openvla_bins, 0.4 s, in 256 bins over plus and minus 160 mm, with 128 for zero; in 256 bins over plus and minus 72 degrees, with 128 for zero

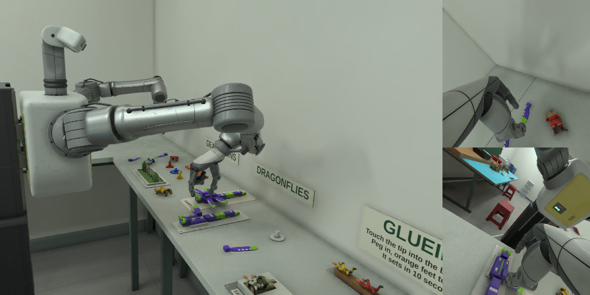R -62 148 1160, -9 97 23, -93 1 -38, 29, tips 14 20 134, 16 82 135, 7 47 79, -11 43 70. L -301 -91 1857, -3 97 23, 7 24 -97, 19, tips 14 -24 133, 17 -72 134, 6 -47 79, -11 -44 71. Base. Camera 545, 4 -97 -25

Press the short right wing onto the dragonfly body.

172 125 61 127 162 134 70 128 128 128 128 128 128 128 128 128 128 128 128 122 160 192 129 89 119 63 128 124 128 128 128 128 128 129 129 128 128 128 128 128 128
